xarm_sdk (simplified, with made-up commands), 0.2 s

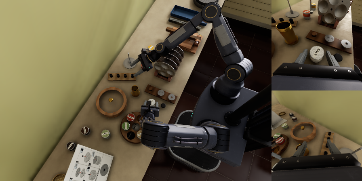R 622 -29 160, 59 60 -54, 71 -70 0, 71. L 440 87 39, 25 -75 -61, -95 -32 1, 64. Base. Camera 270 485 1138, 25 -36 -90, -88 -46 -6
right.set_servo_cartesian([621.6, -29.3, 159.7, -179.7, -57.2, 45.1])
right.set_gripper_position(547)
left.set_servo_cartesian([439.7, 86.6, 39.1, 179.4, -52.1, -70.8])
left.set_gripper_position(498)
base.move(0.0, 0.0, 0.0)

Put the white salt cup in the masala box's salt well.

right.set_servo_cartesian([621.7, -29.2, 159.6, -179.7, -57.1, 45.2])
left.set_servo_cartesian([439.8, 86.8, 39.5, 179.4, -52.1, -70.7])
left.set_gripper_position(328)
base.move(0.0, 0.1, 0.0)
